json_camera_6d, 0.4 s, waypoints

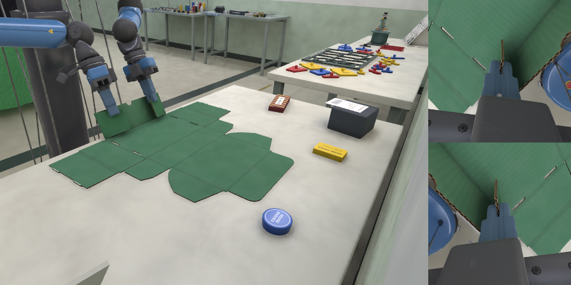R -290 -90 867, 36 92 18, 42 1 -91, 2. L -201 -144 980, 35 92 18, -91 29 29, 2. Base. Camera 408, 4 -88 -47
{"right": {"position": [-0.290, -0.090, 0.867], "rotation": [0.832, -0.399, 0.385, 0.424, 0.009, -0.906], "gripper": 0.002}, "left": {"position": [-0.201, -0.144, 0.980], "rotation": [-0.218, 0.268, -0.938, -0.912, 0.286, 0.294], "gripper": 0.002}, "base": [0.000, 0.000, 0.000]}

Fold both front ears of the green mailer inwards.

{"right": {"position": [-0.287, -0.086, 0.852], "rotation": [0.921, -0.372, 0.114, 0.172, 0.126, -0.977], "gripper": 0.016}, "left": {"position": [-0.186, -0.148, 0.979], "rotation": [0.054, 0.173, -0.983, -0.938, 0.345, 0.009], "gripper": 0.016}, "base": [0.000, -0.001, 0.000]}
